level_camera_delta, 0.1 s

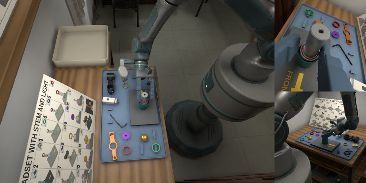R 39 702 345, 0 56 -83, -99 -10 -7, 40. Camera 801, 3 88 48, 100 -3 0

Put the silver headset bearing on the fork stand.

R500495496501500502505
